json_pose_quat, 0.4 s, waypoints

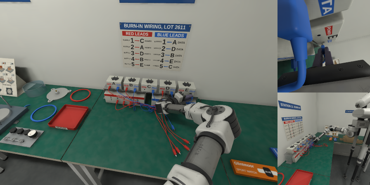R 903 -247 133, 53 -85 -1, 0 -1 100, 9. Base. Head 7 39. Camera 256 11 660, 77 10 -63, 13 -99 0
{"arm": {"position": [0.903, -0.247, 0.133], "rotation": [0.675, 0.684, 0.193, 0.197], "gripper": 0.009}, "base": [0.000, 0.000, 0.000], "head": [0.126, 0.675]}

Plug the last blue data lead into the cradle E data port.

{"arm": {"position": [0.893, -0.248, 0.134], "rotation": [0.676, 0.682, 0.198, 0.200], "gripper": 0.000}}
